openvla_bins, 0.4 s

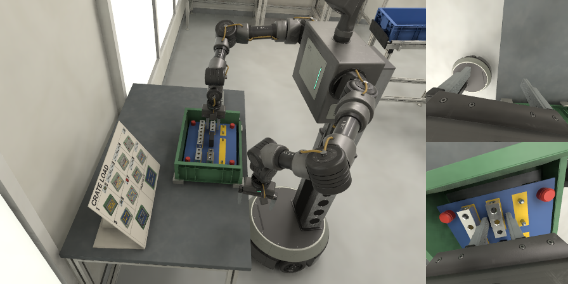R -1 -77 1553, -5 73 69, 100 7 -1, 38. L 162 236 1197, -5 73 68, -98 -17 12, 110. Base. Camera 1096, 5 -73 -68

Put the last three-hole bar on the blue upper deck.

134 105 114 128 127 127 89 128 128 128 128 128 128 255 128 128 128
